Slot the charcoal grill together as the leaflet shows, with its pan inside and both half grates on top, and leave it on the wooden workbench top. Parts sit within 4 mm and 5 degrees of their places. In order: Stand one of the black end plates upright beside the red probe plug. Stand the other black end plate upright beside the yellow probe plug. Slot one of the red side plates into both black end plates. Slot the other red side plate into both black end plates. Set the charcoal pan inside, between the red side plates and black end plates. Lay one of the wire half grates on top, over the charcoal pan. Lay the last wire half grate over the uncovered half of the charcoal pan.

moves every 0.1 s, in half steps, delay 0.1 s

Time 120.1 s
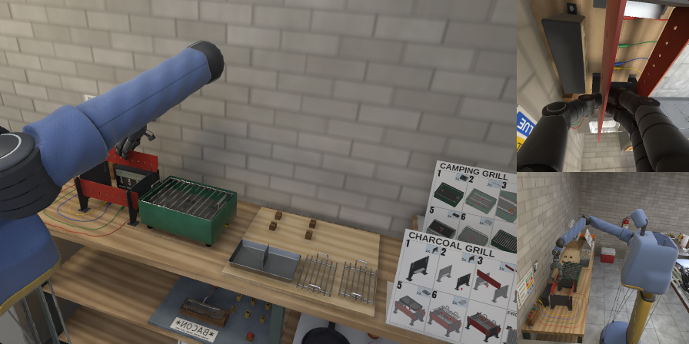C529 R366681603454589506470492405000t500489676i515508678m485509677e462558511

R498544496
R498538496
R499530498e491524510
R499526498e492518508
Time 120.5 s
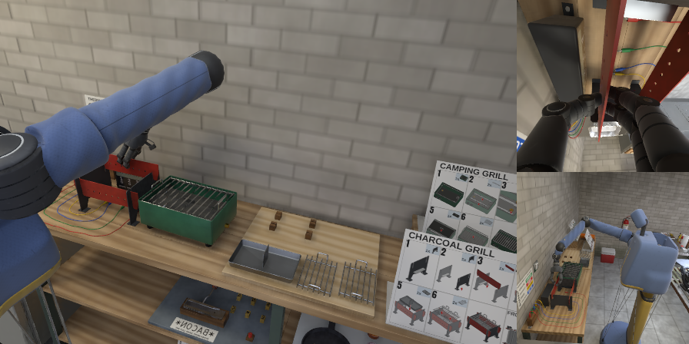C529 R366691603454589506470492405000t500489676i515508678m485509677e461565513

R499524498e494518507
R498522501
R498524501
R500528500
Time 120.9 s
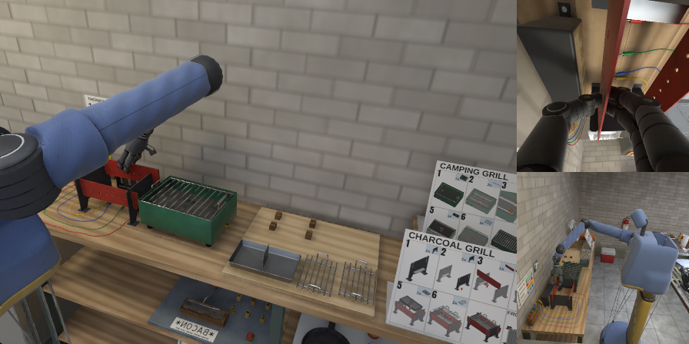C529 R365697602454589506470492405000t500489676i515509678m485509678e460569514

R500526500
R500520500
R498514501
R498508501
